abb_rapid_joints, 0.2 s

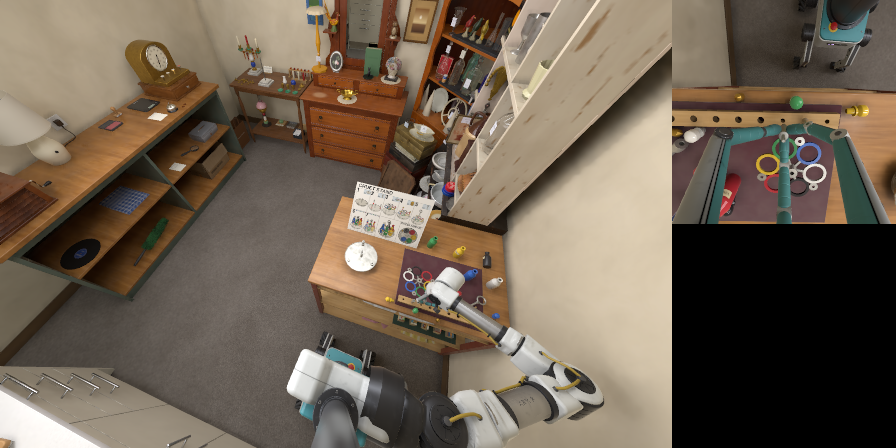R joints 70 62 -97 123 68 -75 0, 454 -267 878, 0 0 -100, 43 90 0, 8, tips 0 -11 198, 9 5 198, -8 5 198. Torso joints 458. Base. Camera 44 16 1971, 51 21 -84, 37 -93 -1
MoveAbsJ [70.4,62.1,-96.6,123.0,68.1,-75.3,-0.1], vmax, fine, tool0;
g_MoveTo 7.8;
Set_thumb [0.0,-11.1,198.1];
Set_index [8.7,5.3,198.4];
Set_middle [-8.2,5.1,198.2];
Set_torso [458.0];
Set_base [0.0,0.0,0.0];

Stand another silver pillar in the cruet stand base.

MoveAbsJ [73.5,60.1,-94.1,125.0,72.1,-80.0,2.1], vmax, fine, tool0;
g_MoveTo 0.0;
Set_thumb [0.0,1.9,194.1];
Set_index [-8.3,-5.7,190.4];
Set_middle [7.7,-4.9,191.1];
Set_base [0.0,-0.2,0.0];
